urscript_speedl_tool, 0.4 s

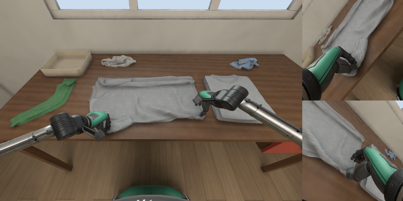R 235 480 360, 0 100 1, -5 -1 100, 47, tips 14 16 124, 21 78 126, 4 78 126, -12 78 122, -28 80 109. L -207 517 272, -1 100 1, -34 0 -94, 0, tips 17 -40 126, 22 -54 126, 9 -54 127, -12 -47 122, -28 -49 109. Base. Head 0 45. Camera 1343, 0 76 65, 100 0 0

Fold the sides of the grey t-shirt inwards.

speedl(in_tool([0.003, -0.014, 0.025, 0.00, 0.00, 0.00]), a=5) # right
rq_move(130) # right
set_thumb([0.000, 0.000, 0.000]) # right
set_index([0.000, 0.000, 0.000]) # right
set_middle([0.000, 0.000, 0.000]) # right
set_ring([0.000, 0.000, 0.000]) # right
set_little([0.000, 0.000, 0.000]) # right
speedl(in_tool([0.000, 0.000, 0.000, 0.00, 0.00, 0.00]), a=5) # left
rq_move(255) # left
set_thumb([0.000, 0.000, 0.000]) # left
set_index([0.000, 0.000, 0.000]) # left
set_middle([0.000, 0.000, 0.000]) # left
set_ring([0.000, 0.000, 0.000]) # left
set_little([0.000, 0.000, 0.000]) # left
set_base([0.000, 0.000, 0.000])
set_head([0.00, 0.00])
